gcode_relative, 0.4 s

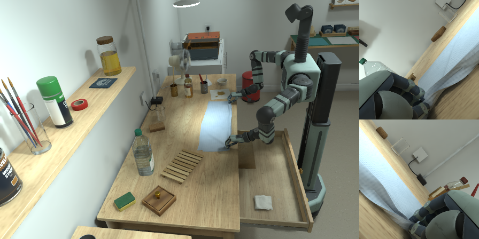R 457 -266 797, 47 0 -88, 88 0 47, 0, tips 12 40 102, 17 49 105, 2 48 105, -10 44 102. L 456 274 798, 46 0 -89, -89 1 -46, 0, tips 14 -41 101, 19 -50 105, 4 -49 105, -10 -47 102. Base. Camera 429 1569 1858, 20 -81 -54, -98 -17 -10

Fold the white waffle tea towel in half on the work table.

T1 G91 G1 X-0.8 Y-0.5 Z6.9 A-0.3 B0.5 C0.0 S48.2
T1 M100 (thumb) -1.4 -36.3 7.0
T1 M100 (index) 0.6 25.1 2.9
T1 M100 (middle) 0.6 18.5 1.9
T1 M100 (ring) 1.1 15.5 -1.0
T2 G91 G1 X-1.9 Y-0.7 Z6.8 A-0.2 B1.2 C0.0 S48.5
T2 M100 (thumb) -1.9 35.2 6.2
T2 M100 (index) -0.3 -24.3 2.9
T2 M100 (middle) 0.3 -17.7 1.5
T2 M100 (ring) 0.6 -15.2 -1.0
